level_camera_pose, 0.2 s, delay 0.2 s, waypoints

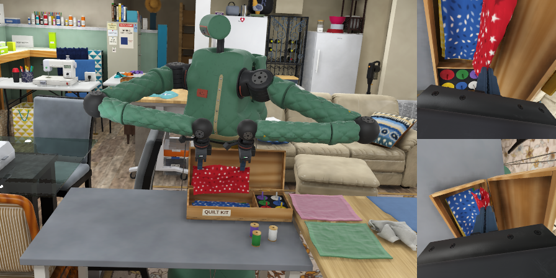R -9 635 1757, -2 93 37, -2 -37 93, 2. L 180 633 1761, -1 93 37, -2 -37 93, 2. Base. Camera 836, 1 28 96, 100 -5 0
R498659689498593537498463593002 L545658690499593537498463593002 B500500500

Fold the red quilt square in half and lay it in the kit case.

R500662693498593535498465593001 L548662694499595532498468595001
